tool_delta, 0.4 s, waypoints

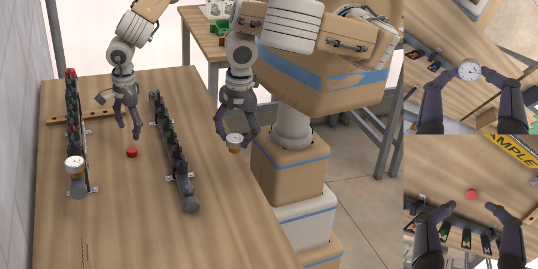R -198 748 1131, 0 100 1, -63 -1 78, 56, tips 0 -37 146, 0 36 147. L 85 660 957, 0 100 1, 83 1 -56, 36, tips 0 25 145, 0 -28 146. Base. Camera 840, 0 56 83, 100 -1 0

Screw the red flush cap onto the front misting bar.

R500500546500501500499t500500500i500500500 L443562499499500529484t500474489i500538483 B500500500
